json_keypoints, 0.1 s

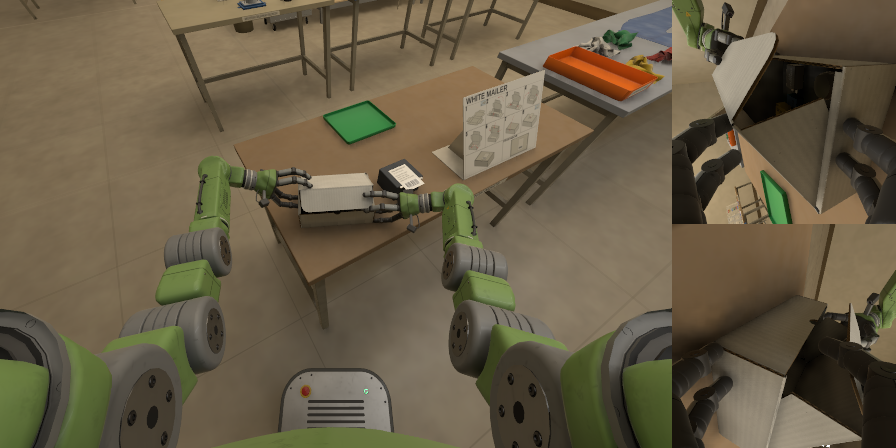R 624 -119 73, 13 93 -35, -23 37 90, 83, tips 17 -61 145, 18 39 148, -18 76 142, -18 -58 147. L 666 110 118, 15 -87 -46, -2 46 -89, 92, tips 18 58 145, 18 -50 146, -18 -47 147, -18 58 146. Base. Head 0 55. Camera 104 -1 738, 57 0 -82, 0 -100 0
{"right": {"points": [609.2, -229.8, 114.9, 636.5, -137.8, 26.2, 612.3, -99.2, 119.0], "thumb": [16.8, -60.7, 145.4], "index": [18.4, 38.7, 148.4], "middle": [-18.4, 76.3, 141.5], "ring": [-18.4, -57.5, 146.7]}, "left": {"points": [648.0, 214.7, 173.3, 665.1, 136.0, 68.2, 667.7, 83.8, 167.5], "thumb": [17.8, 58.4, 145.2], "index": [18.4, -49.8, 146.2], "middle": [-18.4, -47.4, 146.7], "ring": [-18.4, 57.7, 145.8]}, "base": [0.0, 0.0, 0.000], "head": [0.000, 0.961]}

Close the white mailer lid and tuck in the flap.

{"right": {"points": [603.9, -218.8, 104.0, 631.7, -123.1, 19.2, 608.0, -88.4, 114.8], "thumb": [18.7, -51.6, 147.1], "index": [18.4, 49.6, 148.1], "middle": [-18.4, 49.3, 147.5], "ring": [-18.4, -49.3, 148.1]}, "left": {"points": [646.4, 206.0, 164.9, 662.7, 120.0, 69.7, 665.6, 78.3, 156.9], "thumb": [18.8, 48.1, 147.0], "index": [18.4, -48.3, 146.9], "middle": [-18.4, -48.3, 146.7], "ring": [-18.4, 52.3, 146.9]}, "head": [0.001, 0.961]}
